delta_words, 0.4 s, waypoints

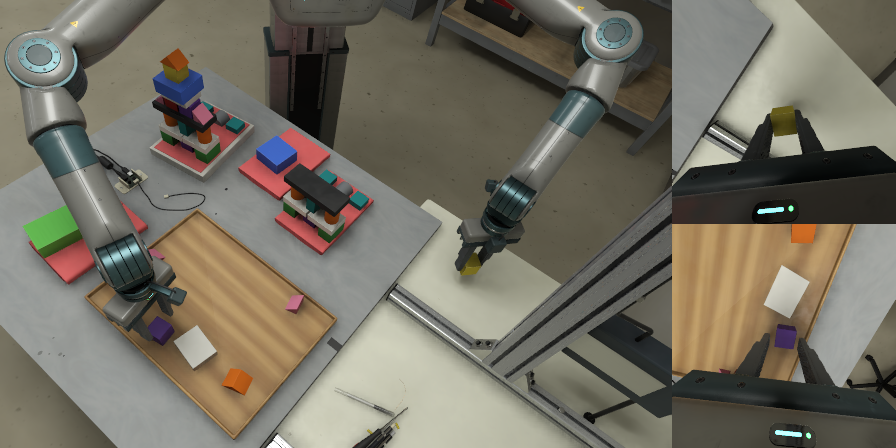R -268 948 376, 0 100 0, -48 0 -88, 52. L 427 948 558, 1 100 0, 99 0 16, 38. Base. Camera 1015, 9 82 56, 99 -11 0

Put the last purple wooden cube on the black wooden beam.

R down 41 tipaway 0 L right 0 close 38 B500500500
